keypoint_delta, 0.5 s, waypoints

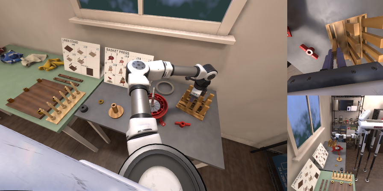R 321 562 431, 0 100 0, 61 0 79, 11. Base. Camera 692, 0 77 64, 100 0 0

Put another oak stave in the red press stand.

R441435506510501506490501492 B499500500
